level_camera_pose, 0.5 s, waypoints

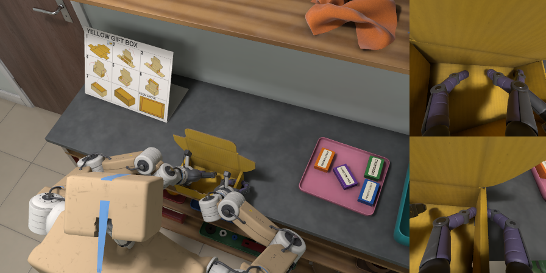R -29 1370 714, 38 61 69, 91 -11 -40, 3, tips 0 -8 140, 0 11 142. L -144 1371 757, 54 73 42, 84 -40 -38, 33, tips 0 25 146, 0 -25 146. Base. Camera 1397, -9 83 56, 99 11 0
R493842429538561569591489460003t500500500i500500500 L464843439554573542584460462033t500500500i500500500 B500500500

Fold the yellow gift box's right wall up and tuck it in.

R493842429524561575591514460000t500518491i500465478 L464845439554574541584460463065i500468503
